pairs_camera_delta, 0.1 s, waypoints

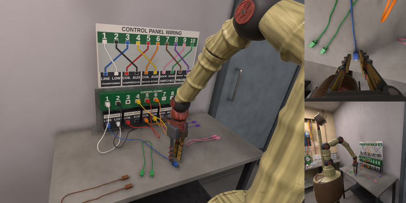R 106 263 831, -4 93 37, 74 -22 64, 29. Base. Camera 612, 8 -91 -40

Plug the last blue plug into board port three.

position x=-2 y=+17 z=+9 rotation rx=+0.5 ry=+0.2 rz=+0.3 | base forward=+1 left=-1 turn_left=+0.0
